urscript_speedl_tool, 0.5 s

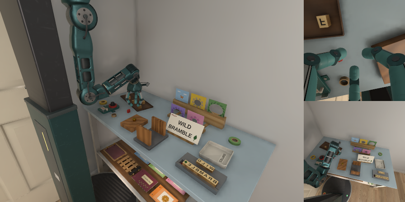R -103 457 942, 0 100 -1, -6 -1 -100, 32, tips 0 -24 153, 21 12 153, -21 12 153. Camera 538, 1 42 91, 100 -2 0

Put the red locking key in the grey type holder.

speedl(in_tool([-0.075, -0.018, 0.040, 0.00, 0.00, 0.04]), a=5)
rq_move(200)
set_thumb([0.000, 0.000, 0.000])
set_index([0.000, 0.000, 0.000])
set_middle([0.000, 0.000, 0.000])
